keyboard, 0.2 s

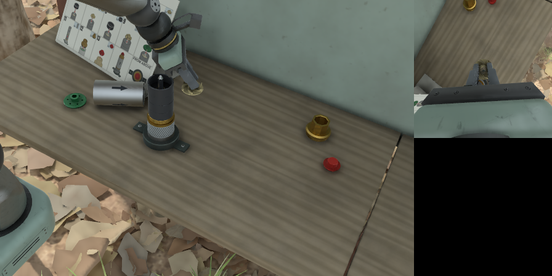R 10 727 916, 51 86 4, 6 1 -100, 18. Base. Camera 967, 4 71 70, 100 -6 0

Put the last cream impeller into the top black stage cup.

> a40 r11 w20 x18
